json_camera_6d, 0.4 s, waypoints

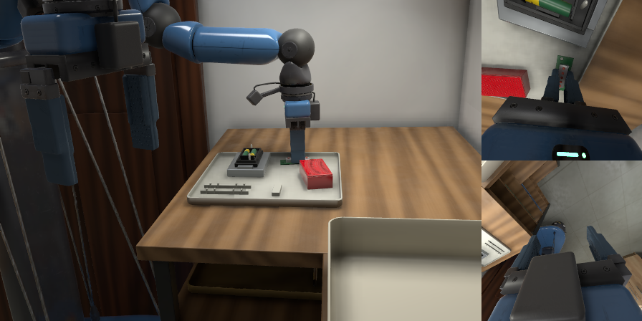R -124 -8 430, 6 95 32, -51 30 -81, 94. L 121 -11 987, 6 95 32, 7 -32 94, 15. Base. Camera 331, -6 -95 -32
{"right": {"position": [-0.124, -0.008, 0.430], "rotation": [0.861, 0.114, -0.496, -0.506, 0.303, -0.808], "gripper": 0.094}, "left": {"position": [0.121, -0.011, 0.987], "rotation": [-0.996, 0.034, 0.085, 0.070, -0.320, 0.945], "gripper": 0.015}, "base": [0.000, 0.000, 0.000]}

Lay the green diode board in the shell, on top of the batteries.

{"right": {"position": [-0.124, -0.008, 0.430], "rotation": [0.861, 0.114, -0.496, -0.506, 0.303, -0.808], "gripper": 0.094}, "left": {"position": [0.112, -0.054, 0.971], "rotation": [-0.998, 0.061, -0.005, -0.024, -0.318, 0.948], "gripper": 0.010}, "base": [0.000, 0.000, 0.000]}
